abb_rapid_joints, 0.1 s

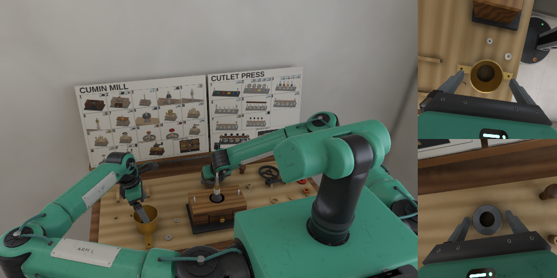R joints 96 6 -118 81 -115 58 88, 712 38 42, 53 1 -85, 1 -100 0, 84. L joints 87 66 -90 105 -80 80 -55, 551 337 113, -3 -25 -97, -100 5 2, 108. Torso joints 644. Camera -290 343 932, 80 -23 -55, -27 -96 0
T_ROB_R: MoveAbsJ [96.4,5.9,-118.3,80.9,-114.6,57.7,88.3], vmax, fine, tool0;
T_ROB_R: g_MoveTo 84.0;
T_ROB_L: MoveAbsJ [86.8,65.6,-89.9,104.7,-79.6,79.8,-54.8], vmax, fine, tool0;
T_ROB_L: g_MoveTo 108.1;
Set_torso [643.6];

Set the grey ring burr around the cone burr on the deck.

T_ROB_R: MoveAbsJ [96.4,5.9,-118.3,80.8,-114.5,57.7,88.1], vmax, fine, tool0;
T_ROB_R: g_MoveTo 44.0;
